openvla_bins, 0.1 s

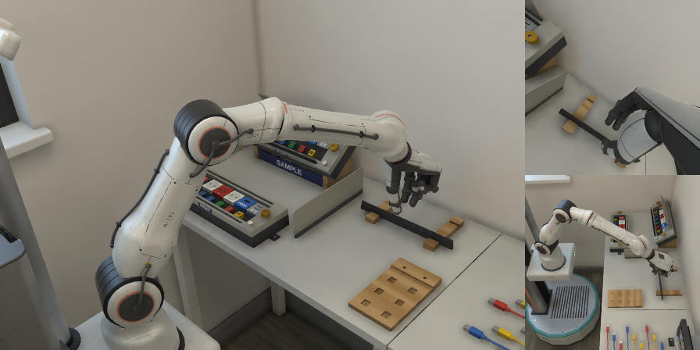R 360 70 1451, 6 85 52, 71 -40 58, 30, tips 21 40 176, 34 92 178, 9 92 177, -14 57 94, -31 56 85. Base. Camera 929, -8 -85 -52

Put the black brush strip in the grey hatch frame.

130 131 130 128 128 128 56 128 128 128 128 128 128 128 128 128 128 128 128 128 128 128 128 128 128
